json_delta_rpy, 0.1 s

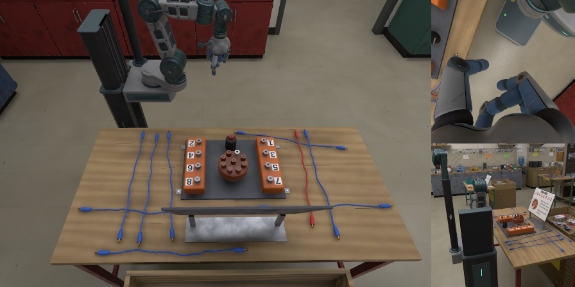R 402 -87 284, -7 6 -100, 26 97 4, 84, tips 0 -51 157, -5 0 146, 0 52 158, 23 0 99. Base. Camera 395 -1141 990, 0 62 -78, 100 0 0

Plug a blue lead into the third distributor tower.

{"arm": {"position": {"x": -11.9, "y": -13.0, "z": -14.0}, "rotation": {"roll": 0.2, "pitch": 1.6, "yaw": -3.5}, "index": {"index_x": -0.8, "index_y": 0.0, "index_z": -1.8}}}
